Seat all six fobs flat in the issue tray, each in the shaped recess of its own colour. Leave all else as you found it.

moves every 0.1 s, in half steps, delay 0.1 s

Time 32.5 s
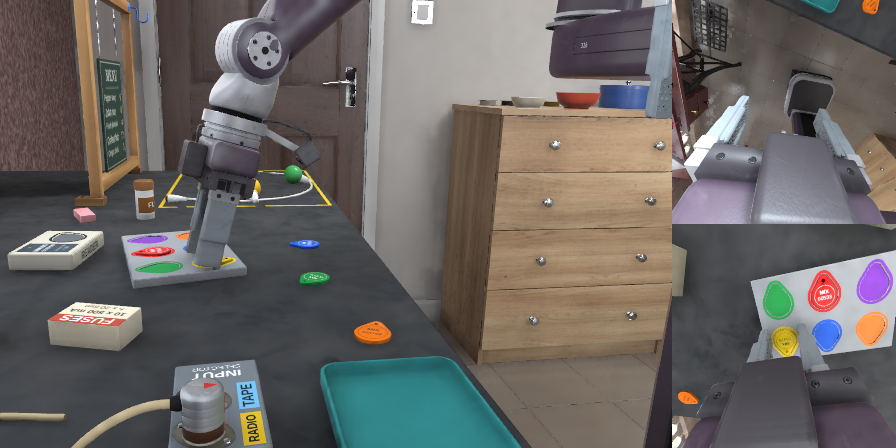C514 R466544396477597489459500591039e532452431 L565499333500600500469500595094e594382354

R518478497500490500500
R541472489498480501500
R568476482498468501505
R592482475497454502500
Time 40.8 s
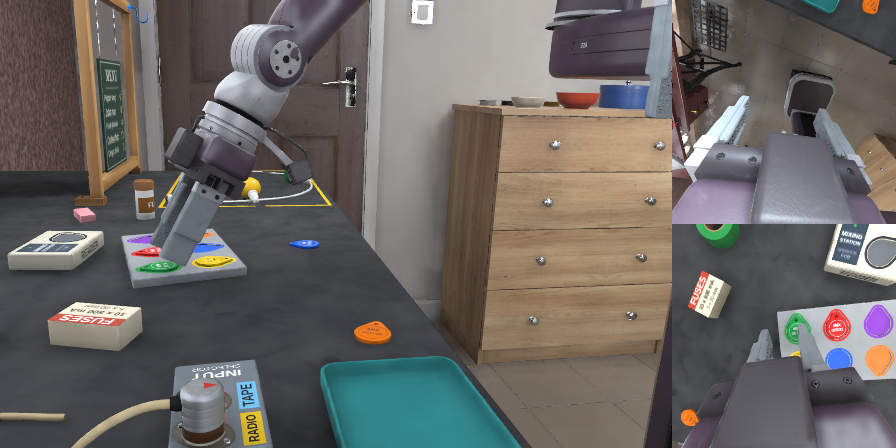C514 R465539383460589477445497584044e535445426 L565499333500600500469500595094e594382354

R602492436516456489500
R605496434515454490500
R605500434512454489500
R606504436509454489500
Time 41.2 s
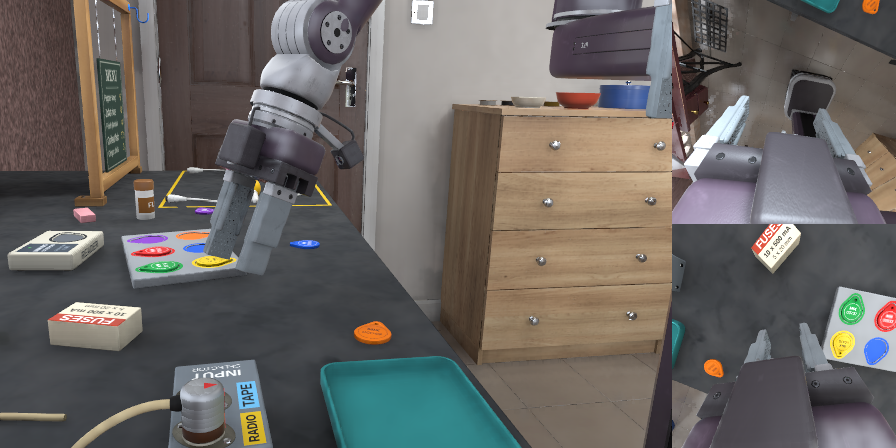C514 R484538370472593477423493564044e542439417 L566499333500600500469500595094e594382354

R605506437506454488500
R600508437506456488500
R584512449503462491500
R566514461501470492500
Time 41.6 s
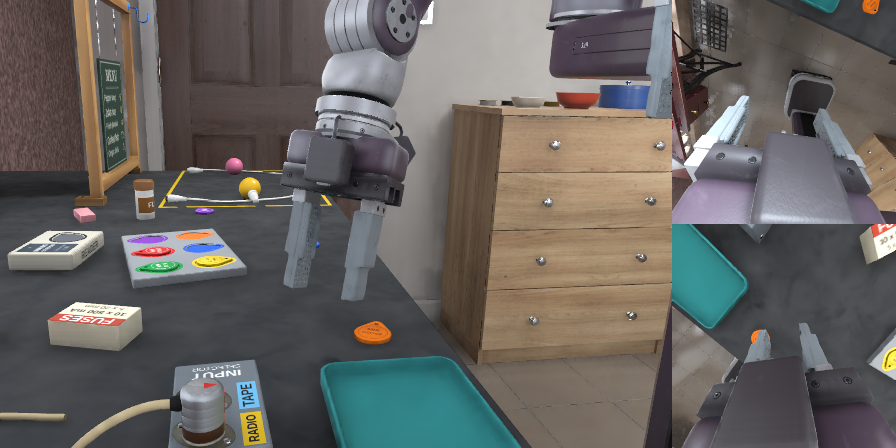C514 R507541355489596476405497533044e550441410 L566499333500600500469500595094e594382354

R542508476501482494500
R522504490500492497500
R508500497499496498500
hold
